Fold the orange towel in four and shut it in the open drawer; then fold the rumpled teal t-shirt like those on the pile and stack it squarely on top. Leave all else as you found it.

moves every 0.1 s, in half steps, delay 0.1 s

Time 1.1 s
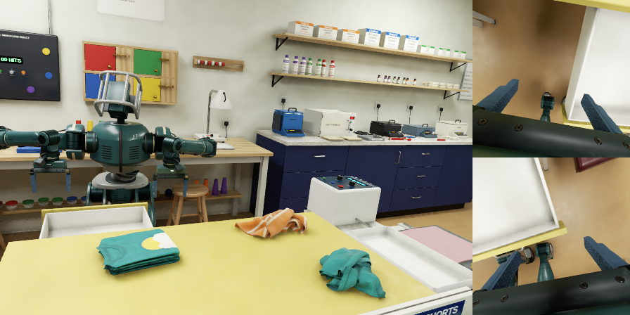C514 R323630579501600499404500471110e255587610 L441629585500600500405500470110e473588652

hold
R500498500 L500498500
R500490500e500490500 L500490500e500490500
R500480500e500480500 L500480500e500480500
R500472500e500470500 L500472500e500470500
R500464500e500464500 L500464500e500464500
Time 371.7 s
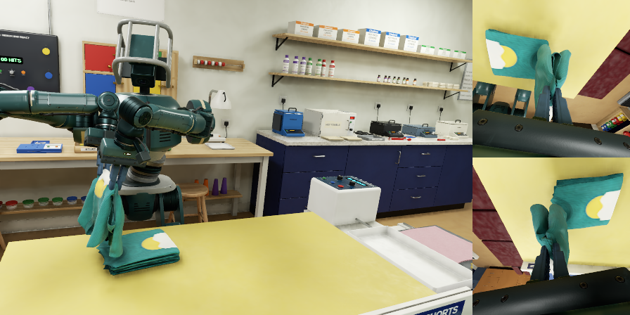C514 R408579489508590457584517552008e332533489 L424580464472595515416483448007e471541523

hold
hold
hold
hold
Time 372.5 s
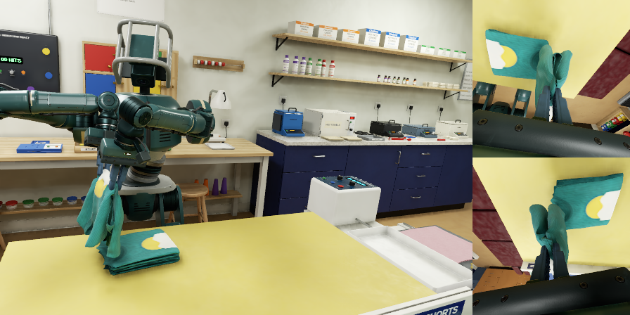C514 R408579489508590457584517552008e332533489 L424580464472595515416483448007e471541523

hold
hold
hold
hold
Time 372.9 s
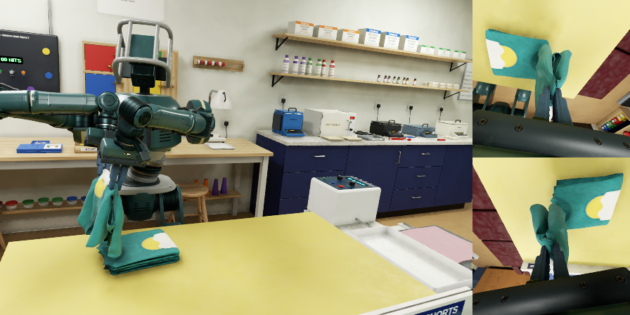C514 R408579489508590457584517552008e332533489 L424580464472595515416483448007e471541523

hold
hold
hold
R497506500 L497506500
R493512502 L494512500
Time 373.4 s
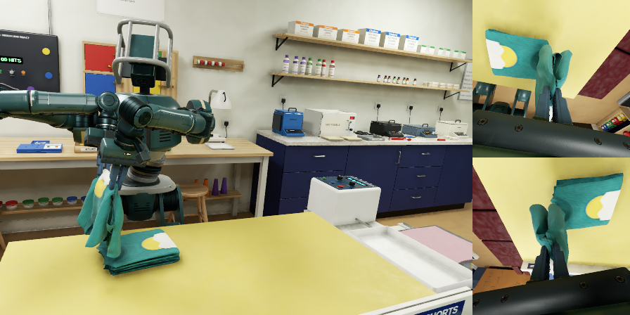C514 R408580489508590457584517552008e332533489 L424580464471595515416483448007e471541523

R492522503500502500500 L492522500
R493528504 L492528503500502500500
R499530507499502501500 L499530507499502501500
R507526510 L509528508497500503500
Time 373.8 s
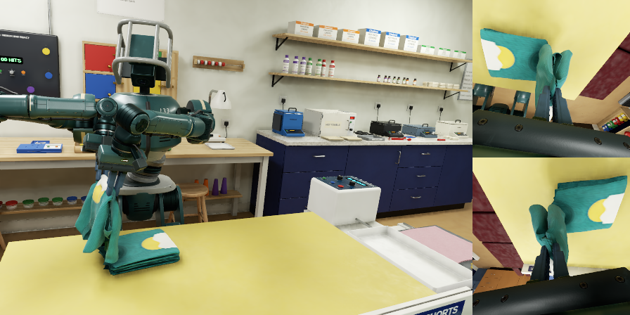C514 R407585490507590457584518551008e332536488 L422586464471595515416482449007e473544522

R519524512497500503500 L520526511497500503500
R524524515496500504500 L526524514499500504500
R526524516497500506500 L527524515499502504500
R524524515499500504500 L524524512497502506500
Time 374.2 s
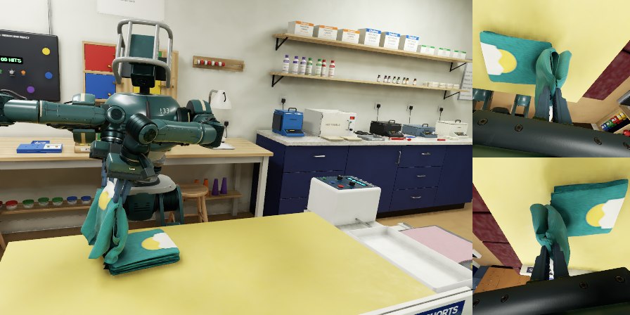C514 R411590493505589455583521551008e338537486 L426591467469594514416480449007e481548523

R521526512497500503500 L521526512496500504500
R520526511497500503500 L521526512497500503500
R521526512499502504500 L521526512499500504500
R521526512499502504500 L520526511499500504500
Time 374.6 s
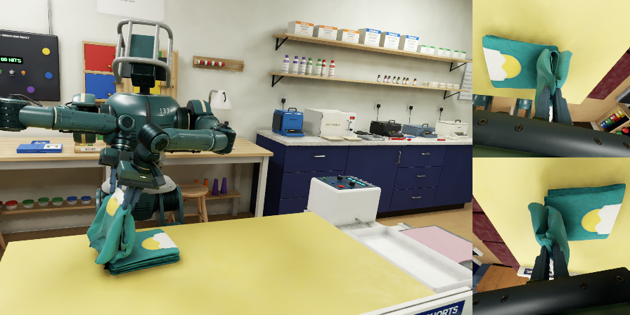C514 R415596496503589454583524551008e348539483 L431596470466593512417476450007e491553525

R520528514497500503500 L523526511497500503500
R519526512497500503500e542508496 L523526511497500503500
R520526511497500506500e545508496 L521528512499500504500
R521526512e545510499 L520528511497500506500
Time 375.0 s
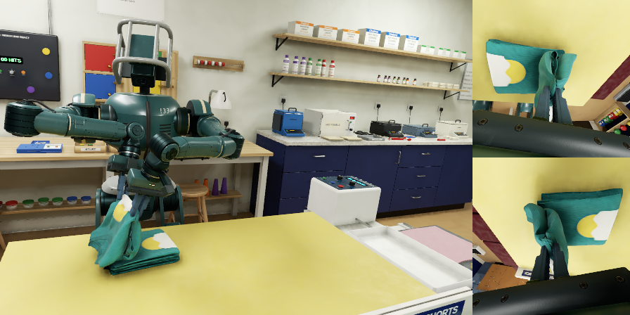C514 R421602499499588452582528550008e361542481 L437603473463592510418473450007e500558529

R520528514499500504500e544510500 L520526511496500504500
R520528511496500504500e545500502 L520526511496502504500
R520526511496500504500e548490505 L520528511497502506500
R520524511497500506500e545494505 L520526511497500506500
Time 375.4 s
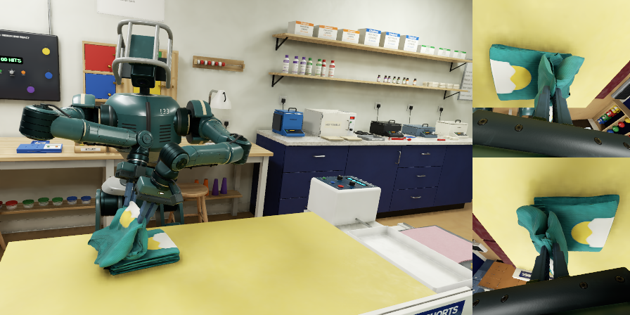C514 R425608501496586450581532549008e371542482 L441609475459591508419468451007e506563533

R519526512497500506500e543508505 L520526511
R517526511e540514508 L519526509497500503500
R513518507497500503500e527512504 L514518505
R509510505 L510510504497500503500
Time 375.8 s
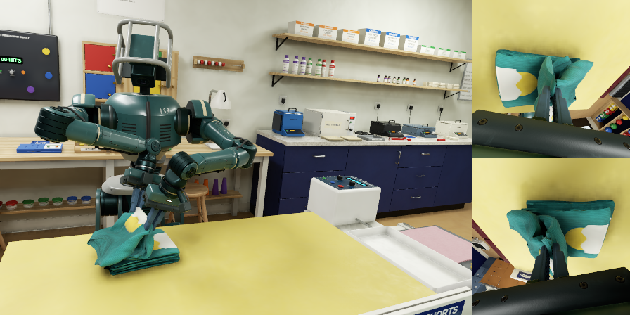C514 R429613503494585448580535548008e379544483 L445614477457590506420465452007e510566536

R503506503 L504506501
L500500500
hold
hold
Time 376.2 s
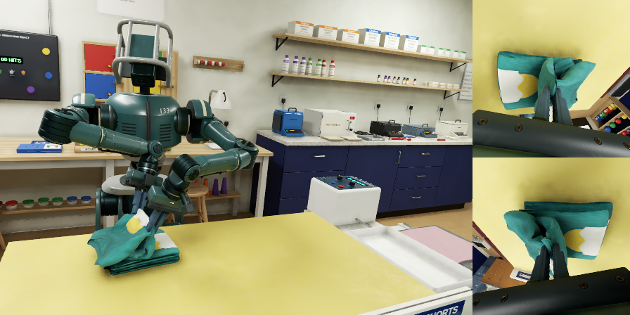C514 R429614504493585448580536548008e380545483 L445615478457590505420464452007e511567537

hold
R503502503 L504504501
R507506504500500503500 L509508503500500503500
R511514505499500504500 L513514507499500504500
R517518508497500506500 L517518508499500504500
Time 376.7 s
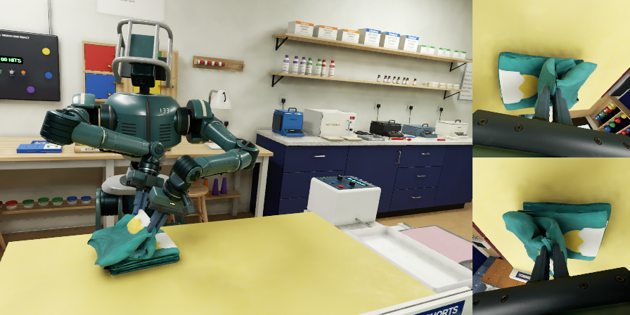C514 R431616504492585448579537548008e383546484 L447616478455589505421463452007e513568538

R520520511497500506500 L519520509497500506500
R519522512497500506500e540500513 L521520509497500506500
R519522512496500504500e544488517 L521522509497500506500
R520522511496500504500e544494517 L520522511497500506500
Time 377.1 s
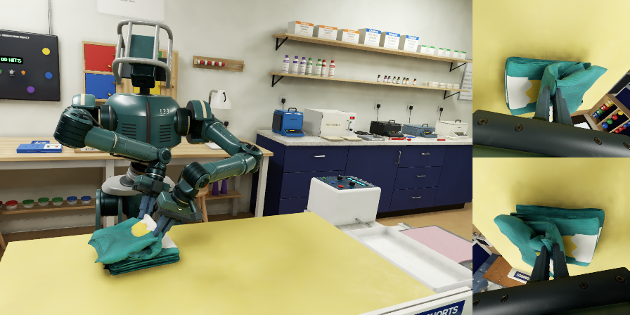C514 R435620507489583446578541547008e392547487 L451621480452587504422459452007e517572543

R519522509496500507500 L519522512496500507500
R519524512496500507500 L520524511494500506500
R519524512496500507500 L520528511494500506500
R516522510496500507500 L517522508496502507500
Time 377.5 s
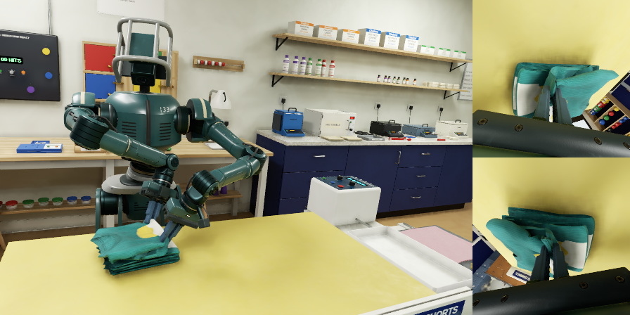C514 R439625509485581443576547546008e400550491 L455626483447585500424454454007e521575548

R513524510496500507500 L514524508495500509500
R512524508496500507500 L510524507495500509500
R507520504496500507500 L509520505496500507500
R503514503 L504514501
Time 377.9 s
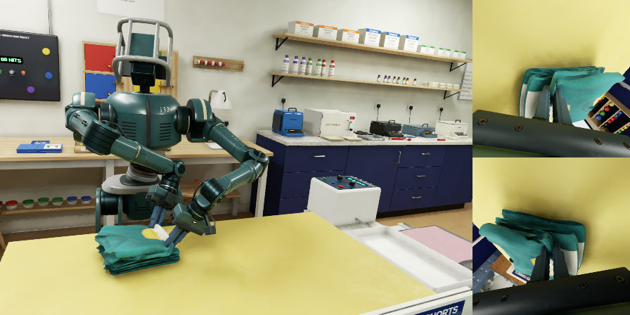C514 R442629511480578440573553544008e406553495 L458630485442582498427447456007e523578553

hold
L500508500
hold
hold
hold
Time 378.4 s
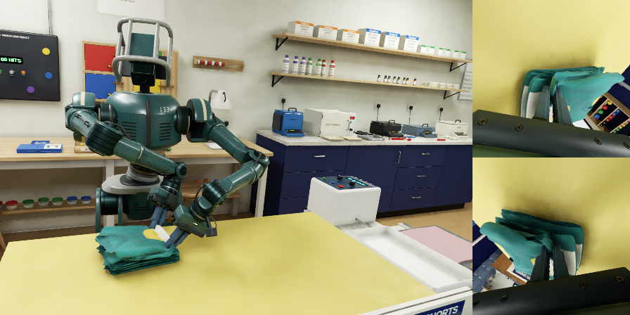C514 R442630511480577440572553544008e407554495 L458631485442581497428447456007e523579553

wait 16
R500502500 L504500501
R504496501 L506494503
R510496504 L511494505
R513498507 L513498507
R509500505 L509500505
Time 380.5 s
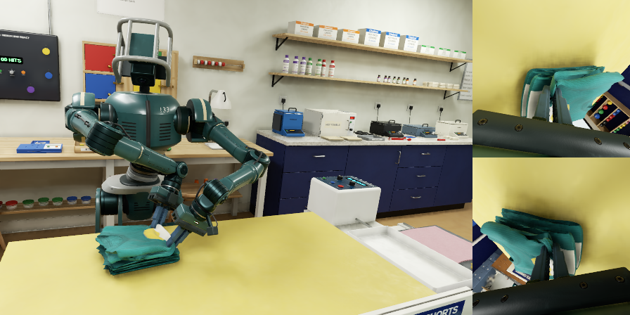C514 R443629511480577440573553544008e407554496 L459630485442581498428447456007e525578554

hold
hold
hold
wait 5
R501496501500500500508 L501496499500500500509
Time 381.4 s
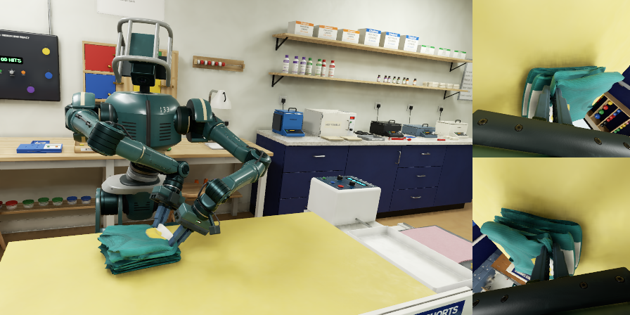C514 R444629512480578440573553544008e408554496 L460630486442582498427447456007e525578554

R503488503500500500522 L503490500499500499523
R509476511501500499500 L511476503500500497500
R515462517503500497520 L521462504501500496519
R513452518507500490500 L523452502507500490500
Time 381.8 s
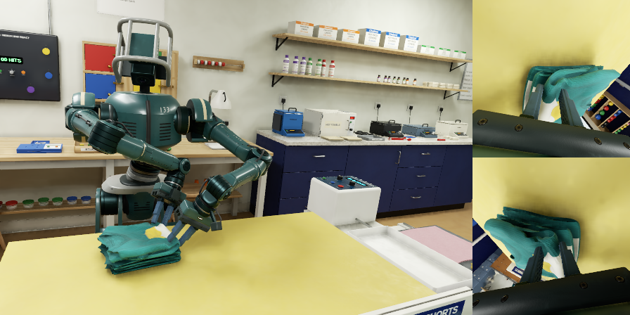C514 R446624514481579441573551545037e408551497 L462625486444583498426449456038e527575555

R509448517511500483511 L518446501511500483510
R504446510512500479500e468454481 L513446498512500479500
R502448507511500480510e469440484 L507448496512500479511
R496450502511500483500 L501450490511500483500
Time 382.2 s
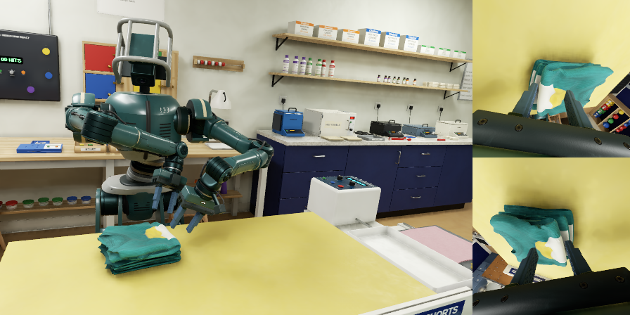C514 R447613517493585448579537549057e402542493 L466613486456590505420464452057e525567549

R487452496510502484511 L493452487510500484511
R479454491510500484500 L483454483510500484500
R471456486510500484510 L474454481510500484509
R464460482508500486500 L467458480510500484500
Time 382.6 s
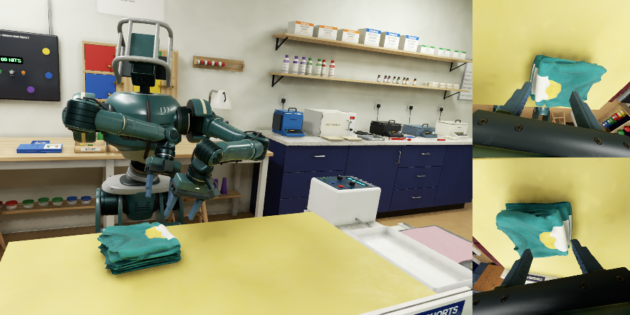C514 R443602515503589455583523551077e390536487 L462603482467594512417477450076e518558541

R461464482508500488503 L463464478510500487504
R469474487505500491500 L470474482507500490500
R480484489504500493500 L480484489503500494500
R491494495 L491494495
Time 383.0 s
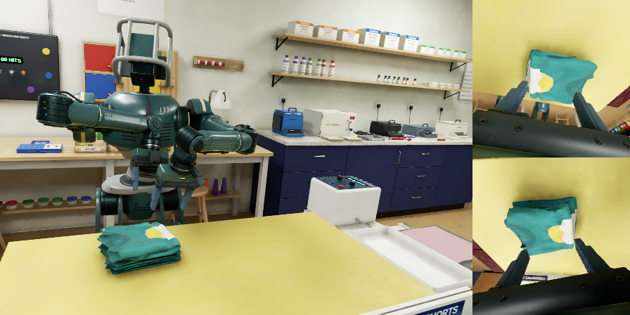C514 R436596512510591459584514552080e376534484 L456597479475595517415486449080e509553533

L497498497500500500500
R500500500
hold
R499500499
R488500492501500499500
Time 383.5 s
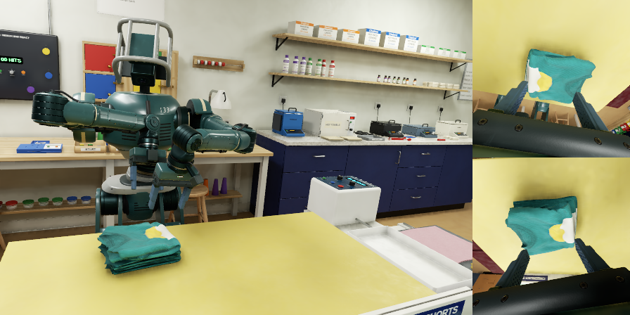C514 R435596512511591459584514552080e375534484 L456596478475595517415486449080e509553533

R473500482504502496500
R450498469508502491500
R431498456512500487500
R422498448514500486500e333518515
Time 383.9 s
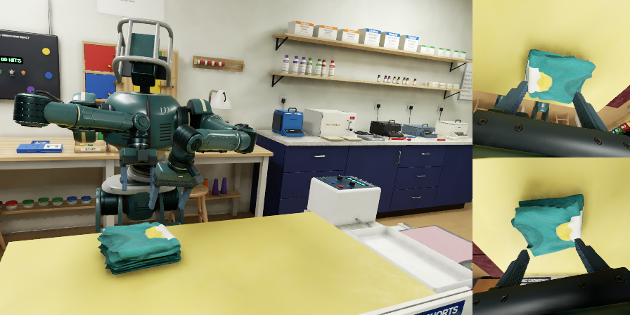C514 R426596505516592464585505552080e355536482 L456596478474595517415486449080e509553533

R421498447514500486500e332520536
R424498449514500486500e343528554
R428500451514500486500e357528568
R431500451515502484500
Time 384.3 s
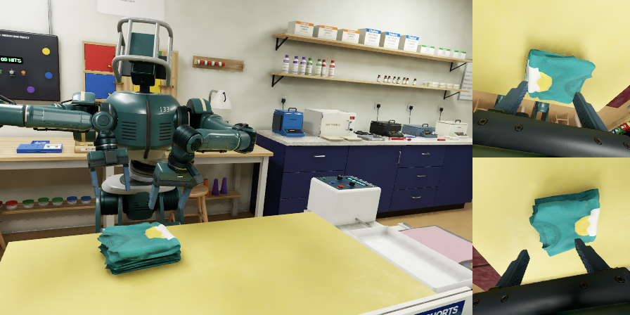C514 R409595494527593474585490552080e320542493 L456597478475595517415486449080e509553533

R434502451515502484500 L500500500
R437512453515500484500
R440524456517498483500
R442540456518498481500
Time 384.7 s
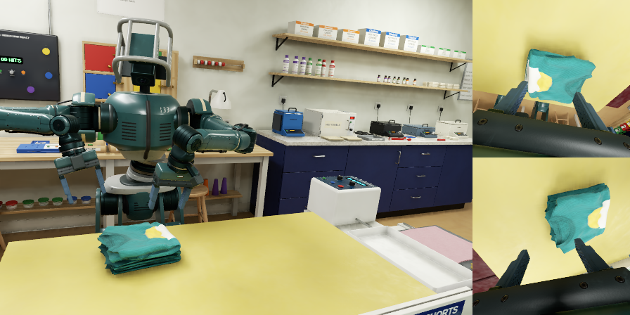C514 R395598483539591486582473550080e301547510 L456597478474595517415486449080e509553533

R444554457517498480500
R447568460517498480500
R448576462517498480500
R452582463517498483500
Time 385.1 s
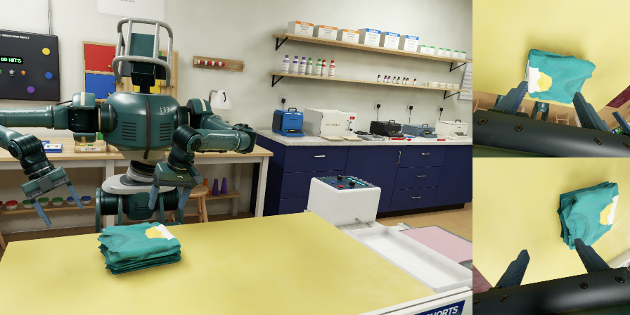C514 R383612474552585498576454546080e295551519 L456597478475595517415486449080e509553533

R458580466515498484500
R471562475510498487500
R481540485505498491500
R493520493
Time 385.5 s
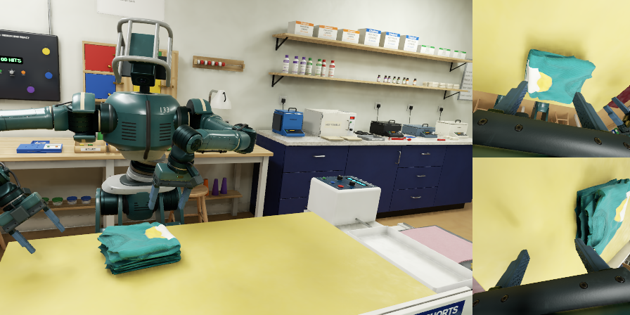C514 R376626468560579506571443542080e296554517 L456597478475595517415486449080e509553533

hold
hold
hold
hold
hold
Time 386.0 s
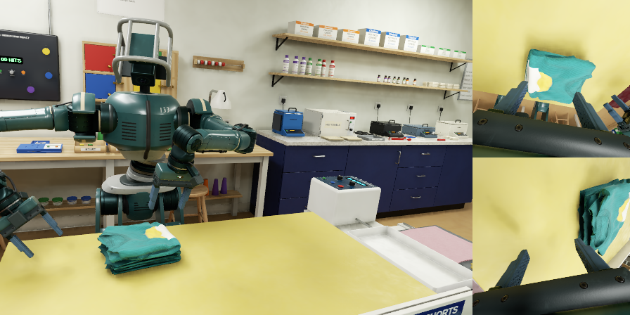C514 R376626468560579506571443542080e296554517 L456597478475595517415486449080e509553533

R501498501
hold
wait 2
R504492504499500501503 L499500499500500500503
R512480511494500506508 L497502497501500499508
